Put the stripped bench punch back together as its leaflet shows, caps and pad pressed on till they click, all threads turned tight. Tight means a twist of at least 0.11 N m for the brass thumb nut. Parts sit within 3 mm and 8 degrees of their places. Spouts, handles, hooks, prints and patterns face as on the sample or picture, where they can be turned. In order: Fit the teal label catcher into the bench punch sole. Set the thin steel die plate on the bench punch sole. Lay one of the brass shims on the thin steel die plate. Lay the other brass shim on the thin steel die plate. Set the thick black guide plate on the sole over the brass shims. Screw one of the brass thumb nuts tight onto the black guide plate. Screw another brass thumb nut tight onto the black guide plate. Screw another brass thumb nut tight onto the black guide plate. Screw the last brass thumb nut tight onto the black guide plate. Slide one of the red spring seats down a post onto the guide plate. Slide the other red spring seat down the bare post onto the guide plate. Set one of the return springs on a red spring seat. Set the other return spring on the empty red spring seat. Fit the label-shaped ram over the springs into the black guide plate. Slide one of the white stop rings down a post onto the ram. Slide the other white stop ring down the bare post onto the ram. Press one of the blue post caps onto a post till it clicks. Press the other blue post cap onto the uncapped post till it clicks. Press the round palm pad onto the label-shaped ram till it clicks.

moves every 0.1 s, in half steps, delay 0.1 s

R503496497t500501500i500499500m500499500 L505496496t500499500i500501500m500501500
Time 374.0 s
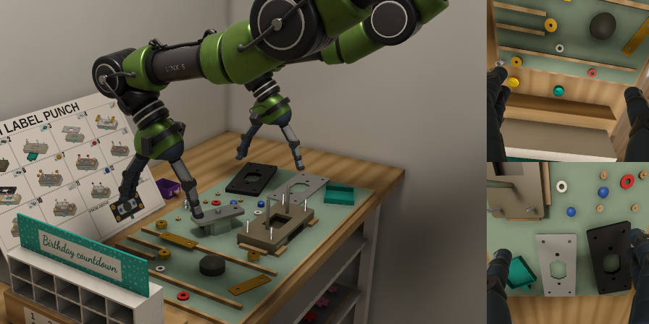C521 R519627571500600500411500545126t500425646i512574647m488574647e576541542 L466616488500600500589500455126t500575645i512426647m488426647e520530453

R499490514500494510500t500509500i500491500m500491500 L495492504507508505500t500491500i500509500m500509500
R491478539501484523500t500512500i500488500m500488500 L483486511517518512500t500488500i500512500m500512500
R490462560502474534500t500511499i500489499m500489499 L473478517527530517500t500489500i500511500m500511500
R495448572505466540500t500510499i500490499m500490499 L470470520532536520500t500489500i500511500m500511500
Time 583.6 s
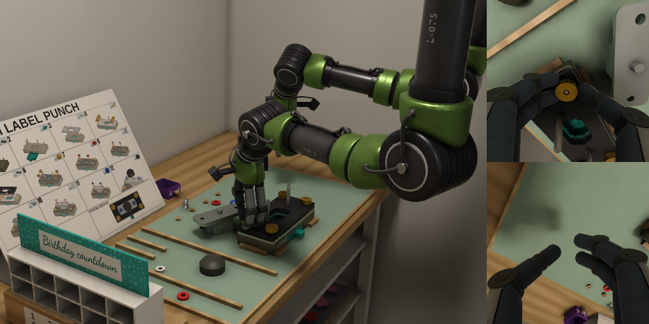C521 R527631597500600500516500401015t500483645i512515646m488516646e608574542 L505642523500600500460500592018t500518644i512482646m488483645e566575439

hold
Li500522490
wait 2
L503500498500524500500
L503500501500548500500
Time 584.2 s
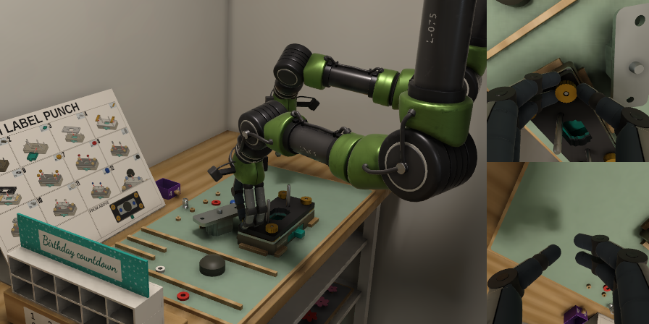C521 R527631597500600500516500401015t500483645i512515646m488516646e609574542 L505642523500600500459500591017t500518644i512483646m488483645e566575439

L504500500500566500500
L505500501500572500500t500472485i500516493m500524490
L506500499502574499500
L506500499502572499500i500513495
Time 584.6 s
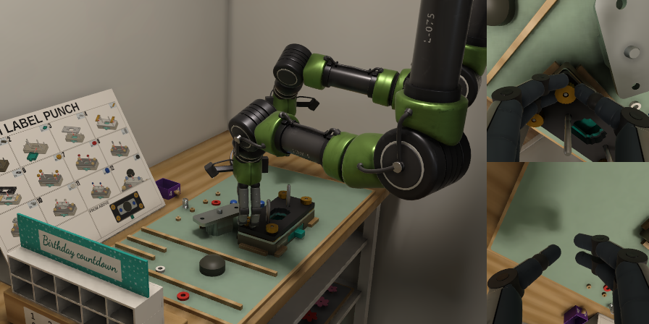C521 R527631597500600500516500401015t500483645i512515646m488516646e609574542 L504642523500600500488500599011t500515643i512492642m488483645e564575441

L506500499502552499500
Lt500473485i500516492
L503500498500512500500
hold
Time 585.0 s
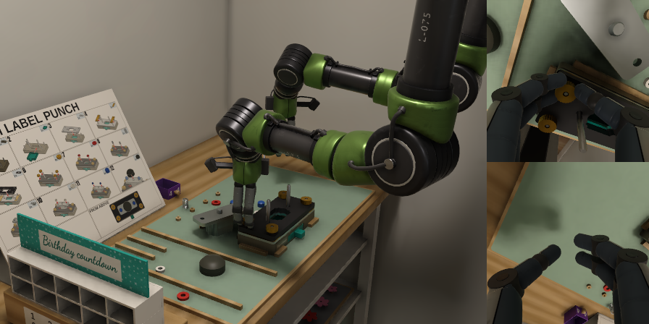C521 R527631597500600500516500401015t500483645i512515646m488516646e609574542 L505642523500600500519500598012t500515643i512490644m488483645e562575444

Li500512495m500526489
Li500509496
hold
L507500496t500486494i500505498m500514495
L509500495t500501500i500501500m500501500
L511498495t500502500i500499500m500499500
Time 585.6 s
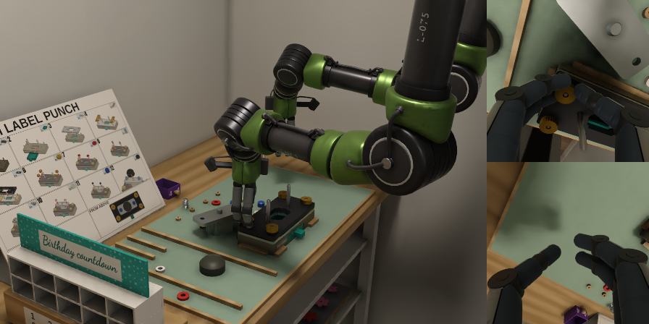C521 R527631597500600500516500401015t500483645i512515646m488516646e609574542 L504642523500600500521500598010t500515643i512494643m488482645e561575445

Lt500502500i500498500m500498500
L510498497499498498500t500502500i500497500m500496500
L510496497m500497500
Li500497500m500499500
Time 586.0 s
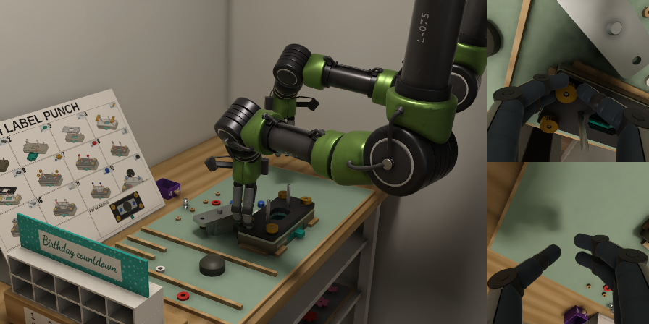C521 R527631597500600500516500401015t500483645i512515646m488516646e609575542 L505641523500600500521500598016t500519643i512492643m488480646e562575444

L510496497500498500500m500501500
Lt500499500
Li500497500
hold
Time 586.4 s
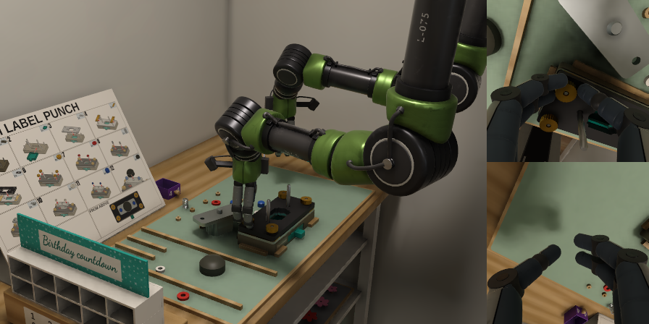C521 R527631597500600500516500401015t500483645i512515646m488516646e609575542 L505641523500600500521500598017t500520643i512491643m488479646e562575444

hold
Lt500499499i500500499
hold
Li500502499
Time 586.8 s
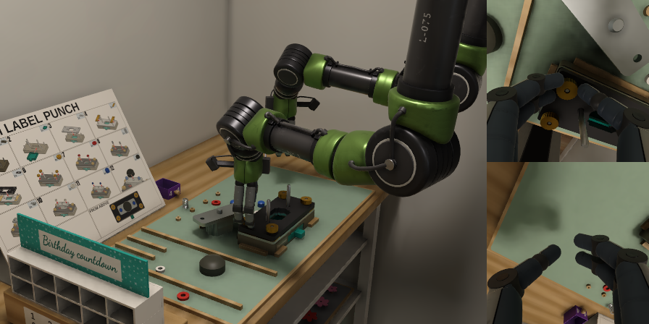C521 R528631596500600500516500401015t500483645i512515646m488516646e609574542 L505641523500600500520500598019t500520643i512487643m488479646e562575444

Lt500498499i500503499
hold
Li500504499
hold
Lt500498500i500505499
hold
Li500506499
L504500500t500497499i500506498
L504504500
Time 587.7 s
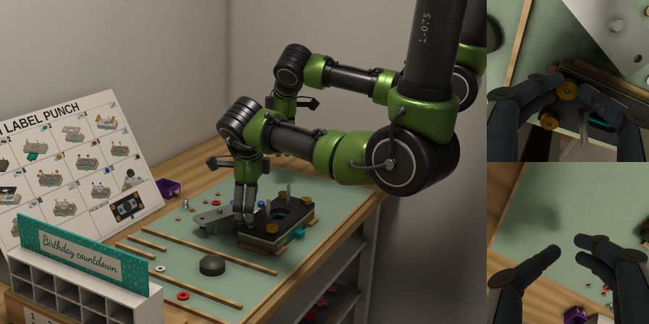C521 R527631597500600500516500401015t500483645i512515646m488516646e609574542 L505641523500600500520500598018t500519643i512488643m488479646e562575444

L504504500502482499500t500495499i500508497m500501500
L503504498500450500500t500495499i500509497
L503502498500418500500t500495499m500501500
L503504498500402500500t500495499i500509497
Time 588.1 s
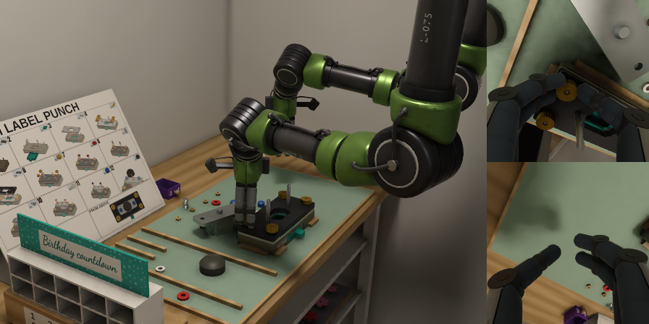C521 R527631597500600500516500401015t500483645i512515646m488516646e609574542 L505641523500600500505500600016t500518643i512490643m488480646e563575443

L505502501502414499500i500508497
L507502500503446501500
L508500502t500495498
Lm500501500
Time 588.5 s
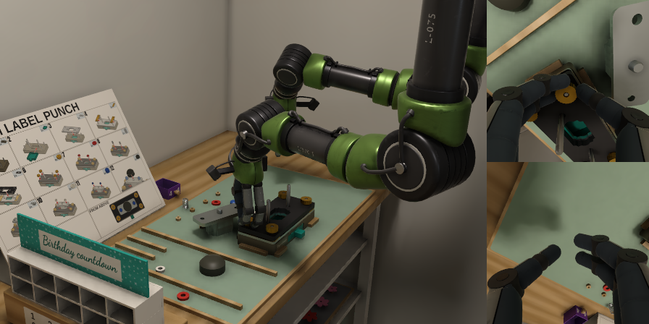C521 R527631596500600500516500401015t500483645i512515646m488516646e609574542 L504642522500600500462500592013t500517643i512494642m488480645e565575440

Li500504499
Li500503499
Lt500503502i500497504m500498501
L511500503t500498501i500496503m500503500
L512502504501498497500t500486494i500506498m500513496
L512502504t500474486i500515493m500522491
Lt500473485i500517491m500524490
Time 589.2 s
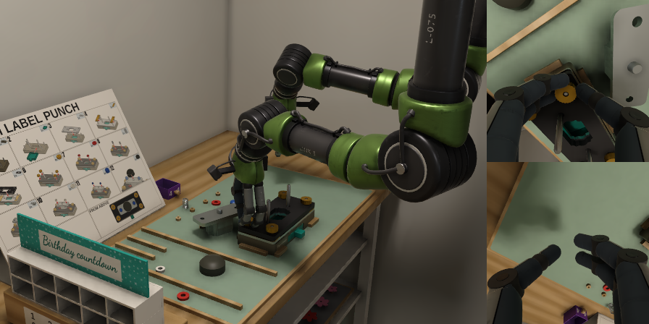C521 R527631596500600500516500401015t500483645i512515646m488516646e609574542 L504641522499600500461500592012t500516644i512493643m488481646e566575439

Lt500474486i500517492m500525490
L514500503500500500500m500525489
hold
hold
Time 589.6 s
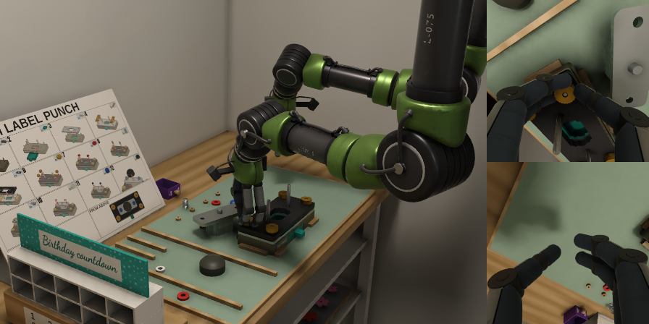C521 R527631596500600500516500401015t500483645i512515646m488516646e609574542 L504642523500600500460500592009t500515643i512496643m488481645e565575440

hold
L514500503502522499500
L515500505502546499500
L515500505502564499500
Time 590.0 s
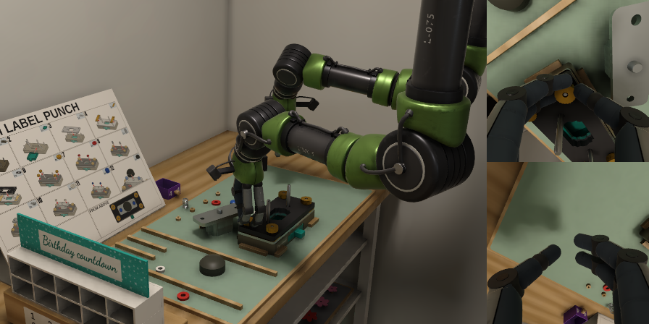C521 R527631596500600500516500401015t500483645i512515646m488516646e609574542 L504642523500600500466500594009t500515643i512496643m488482645e565575440

L515500505502570499500
L516500504501572497500
L515500502499570498500t500475485i500505497m500526489
L511500498500550500500t500474485i500498502m500529488
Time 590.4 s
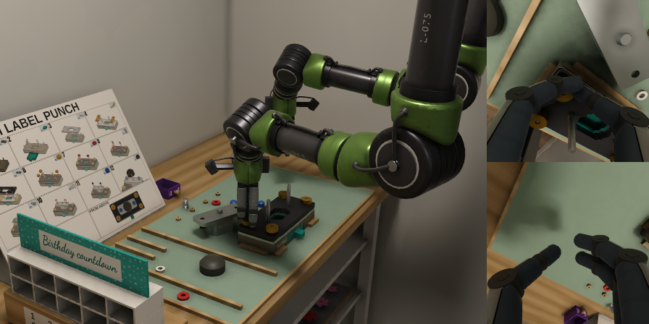C521 R527631597500600500516500401015t500483645i512515646m488516646e609574542 L505642524500600500505500600001t500512642i512507637m488481645e563575442

L507502496500528500500
L503502493t500479489i500504499m500529487
hold
Lt500479489i500505498m500530486
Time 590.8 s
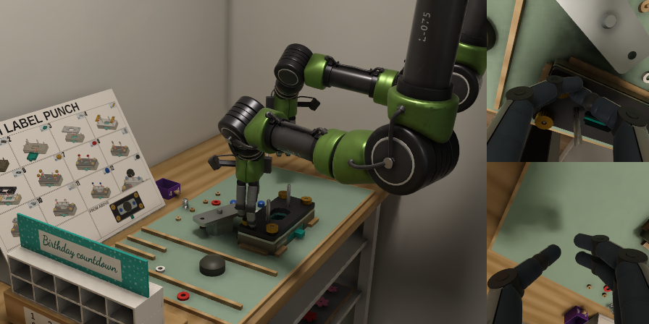C521 R528631597500600500516500401015t500483645i512515646m488516646e609574542 L506641524500600500521500598000t500510641i512507638m488480646e562575444

hold
Lt500488495i500502499m500516495
L503502493t500500499i500499500m500500501
L505502492t500501500i500498500m500498500
L505502492500498500500t500502500i500496501m500498500
L505500492t500502500i500494501m500496499
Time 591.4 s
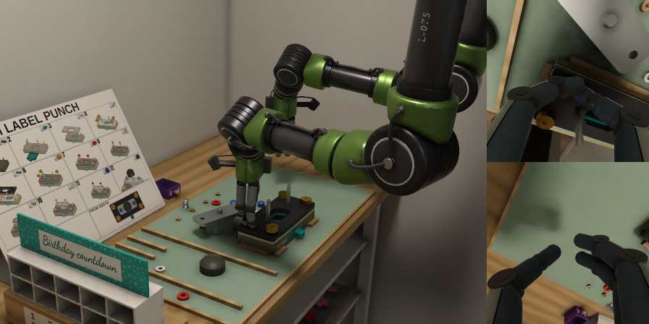C521 R527631597500600500516500401015t500483645i512515646m488516646e609574542 L506641524500600500522500598002t500513641i512508637m488479647e562575444

L503498493t500506501i500483505m500494500
L503496493500498500500t500507502i500469508m500493500
Lt500508503i500461510m500493500
Lt500506503i500459511m500498501
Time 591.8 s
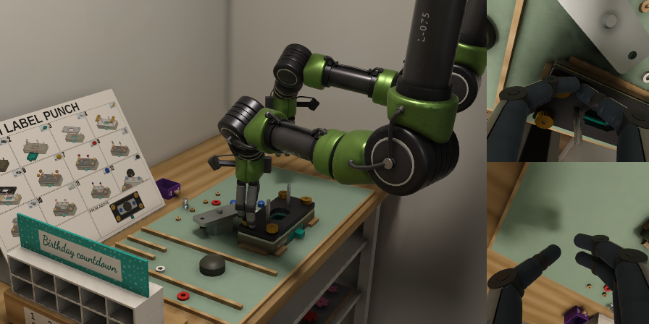C521 R527631597500600500516500401015t500483645i512515646m488516646e609575542 L506641524500600500521500598016t500519643i512498638m488474646e562575444

Lt500504502i500462508m500503500
L501508495i500465507m500505500
Li500467507
L500510493t500501500i500469506
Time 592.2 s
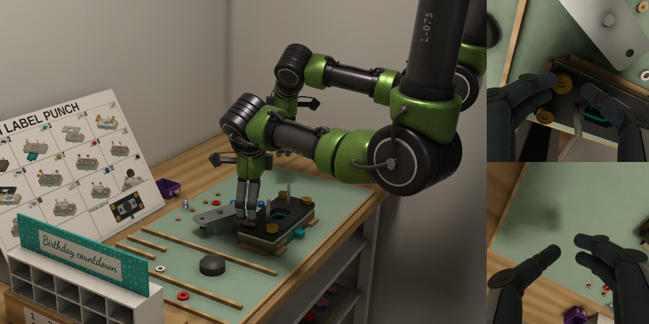C521 R528631597500600500516500401015t500483645i512515646m488516646e609574542 L507639524500600501520499598029t500524645i512480642m488475646e562575444

L501500490i500469506
L499488487499498498500t500497500i500483506m500504500
L487472475502490499500t500496500i500509500m500505500
L476472456500480500500i500506498
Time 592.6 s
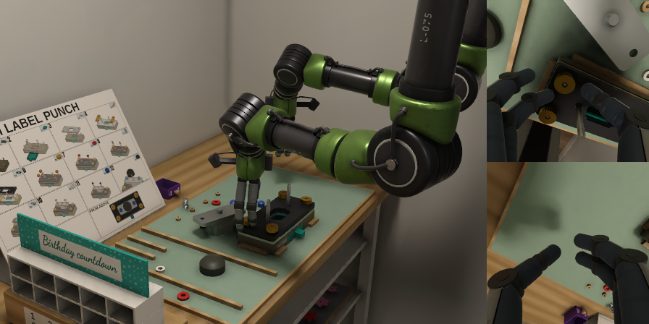C521 R527631597500600500516500401015t500483645i512515646m488516646e608575542 L507639523500600500520500598040t500524645i512455648m488477646e562576443

L461486428500468500500i500509498
L448500407500458500500i500513499
L438510390500452500500
L434514381500448500500i500512500
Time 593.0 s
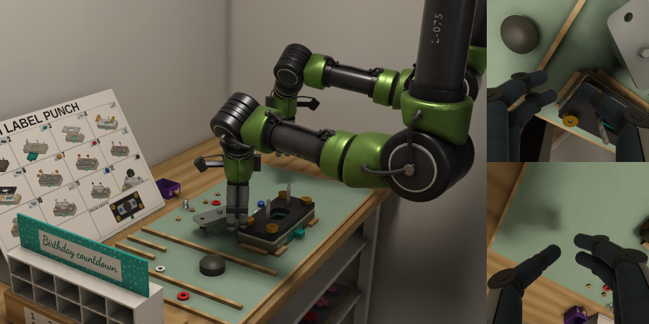C521 R527631597500600500516500401015t500483645i512515646m488516646e609574542 L499637511501600500501500600026t500520645i512472647m488481646e566575440

L433516379498448501500t500494499i500501499m500504499
L432516380498446501500t500500501i500503500m500500501
L434516383498448501500i500502500m500499500
L437514389498450501500
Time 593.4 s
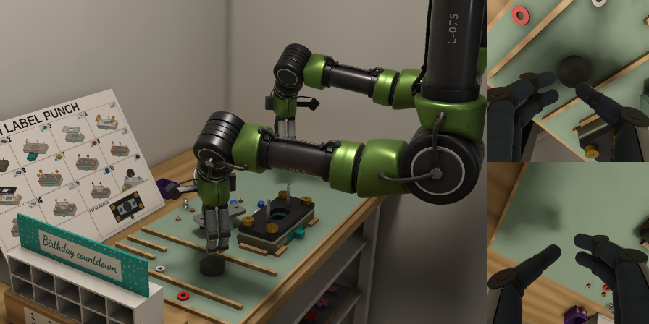C521 R527631596500600500516500401015t500483645i512515646m488516646e609574542 L488639491501600501470499595020t500518645i512479646m488482647e571575439

L445512402498456501500t500501500m500499500
L456512419498464501500
L472518447498476501500
L485524472
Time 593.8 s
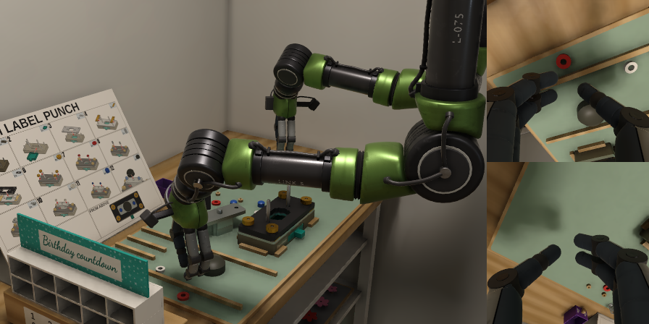C521 R527631597500600500516500401015t500483645i512515646m488516646e609574542 L479642475501600501447500585022t500520646i512481647m488481647e571575440

L497518490
L501510497
hold
hold
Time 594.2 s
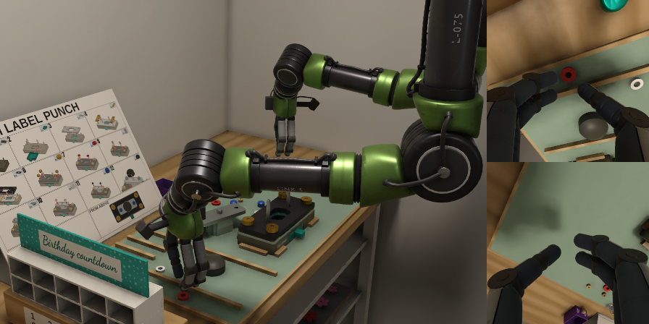C521 R527631597500600500516500401015t500483645i512515646m488516646e609574542 L477645473501600500445500583022t500520646i512481647m488481647e570575441

hold
L498510501498500501500
L496520500
L496530500
L497534499
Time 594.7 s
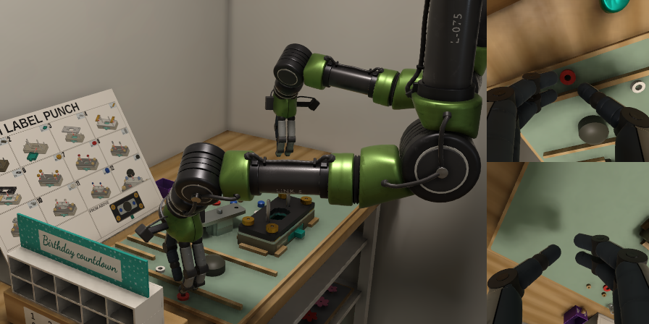C521 R527631597500600500516500401015t500483645i512515646m488516646e609574542 L477647473500600500445501583022t500520646i512481647m488481647e570575441

L500530500
L502522499
L503512498501500502500
hold
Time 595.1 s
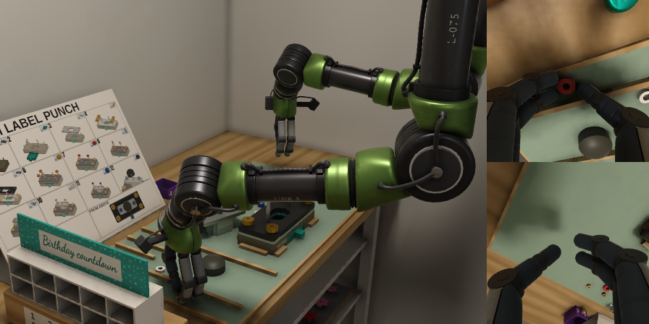C521 R527631597500600500516500401015t500483645i512515646m488516646e609574542 L476652473500600500445500583022t500520646i512481647m488481647e568575441

L503504498
Lt500496500i500504500m500504500
Lt500495500i500505500m500505500
Lt500495500i500505500
